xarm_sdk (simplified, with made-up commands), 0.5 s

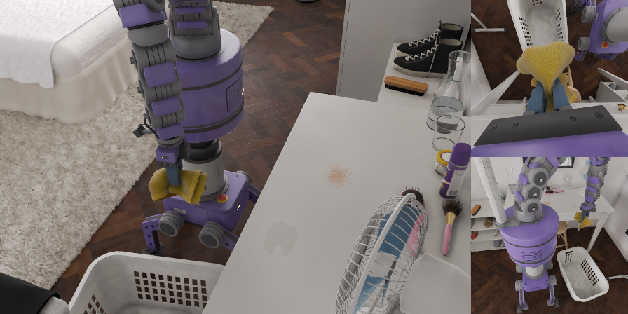R 149 -429 854, -1 0 -100, -17 99 0, 19. Base. Camera 663 -1220 1678, -30 71 -64, 93 36 -4
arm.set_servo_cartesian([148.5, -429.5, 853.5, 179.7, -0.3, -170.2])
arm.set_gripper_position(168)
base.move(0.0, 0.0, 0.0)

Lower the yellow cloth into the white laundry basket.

arm.set_servo_cartesian([138.1, -428.4, 844.2, 179.7, -0.4, -172.2])
arm.set_gripper_position(100)
base.move(0.0, -0.1, 0.0)
